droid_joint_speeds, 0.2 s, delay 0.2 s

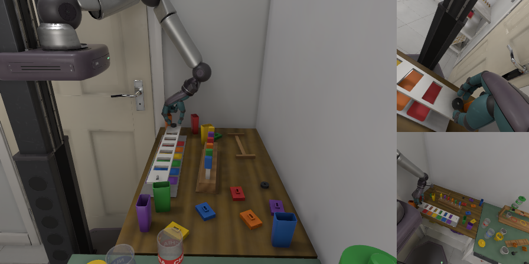R joints -45 78 -34 88 -125 -72 -11, 382 154 86, 0 1 -100, -99 11 0, 29, tips 15 25 124, 23 69 126, 7 69 125, -10 40 66, -21 39 60. Torso joints 946. Camera 438 -843 493, 4 91 -42, 100 -4 1

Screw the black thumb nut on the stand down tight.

[0.16, -0.09, 0.21, 0.00, -0.21, 0.14, 0.10, 0.70, 0.000, 0.000, 0.000, 0.000, 0.000, 0.000, 0.000, 0.000, 0.000, 0.000, 0.000, 0.000, 0.000, 0.000, 0.000, 0.001]
